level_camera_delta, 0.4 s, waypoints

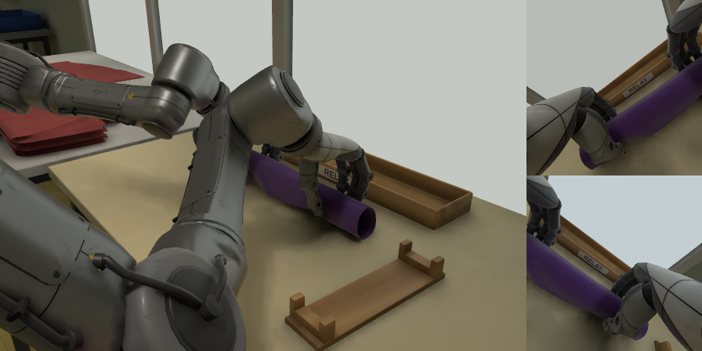R 102 355 675, 11 99 9, 79 -14 60, 39, tips 14 22 134, 25 77 135, 7 78 135, -12 77 132. L -10 354 821, 11 99 9, -79 14 -60, 39, tips 14 -22 134, 24 -77 135, 6 -77 135, -11 -76 132. Base. Camera 390, -1 42 91, 100 2 0

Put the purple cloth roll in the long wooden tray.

R512460509500500500485t501509499i500496499m500498499r500495499 L512459510500500499485t501490499i500504499m500502500r500502499 B500500500
